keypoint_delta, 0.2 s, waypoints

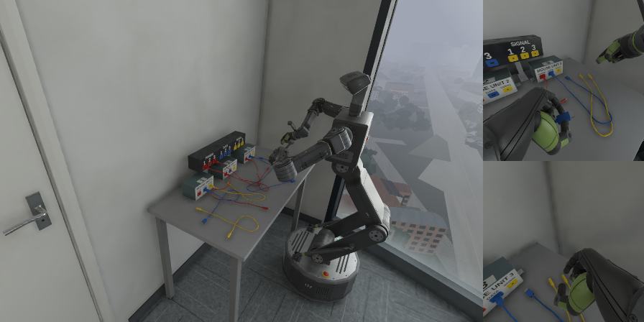R 325 712 1695, -63 77 11, 18 0 98, 11, tips 17 29 106, 18 65 108, 7 44 74, -10 40 66, -22 39 60. L 288 746 1432, 44 81 38, 65 0 -76, 5, tips 18 -32 106, 18 -60 109, 6 -44 65, -10 -41 58, -21 -40 53. Base. Camera 1609, 2 46 89, 100 -5 0

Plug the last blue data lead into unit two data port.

R499500499502500507501500498t500500500i500500500m500500500r500500500l500500499 L479490486473500536471500520t500498498i501505498m500500499r500498499l500500500 B500500500
